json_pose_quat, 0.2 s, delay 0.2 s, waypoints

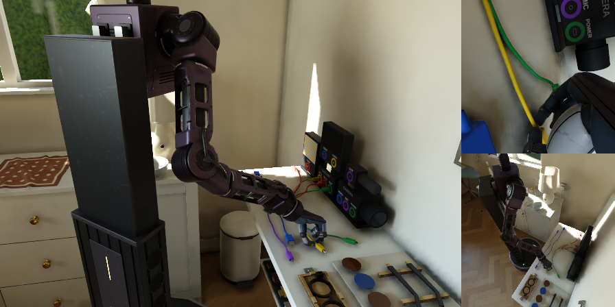R 153 -506 3, -25 -45 -86, 82 -57 6, 0, tips 14 30 90, 16 46 92, 6 36 55, -8 33 50, -17 33 45. Base. Camera -599 -649 592, 80 46 -39, 50 -87 1
{"arm": {"position": [0.153, -0.506, 0.003], "rotation": [0.149, 0.857, 0.440, -0.224], "gripper": 0.000, "thumb": [0.014, 0.030, 0.090], "index": [0.016, 0.046, 0.092], "middle": [0.006, 0.036, 0.055], "ring": [-0.008, 0.033, 0.050], "little": [-0.017, 0.033, 0.045]}, "base": [0.000, 0.000, 0.000]}

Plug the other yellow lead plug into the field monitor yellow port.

{"arm": {"position": [0.150, -0.483, 0.042], "rotation": [0.167, 0.810, 0.523, -0.206], "thumb": [0.015, 0.033, 0.089], "index": [0.017, 0.043, 0.091], "middle": [0.006, 0.037, 0.056], "ring": [-0.009, 0.035, 0.049], "little": [-0.018, 0.034, 0.045]}}
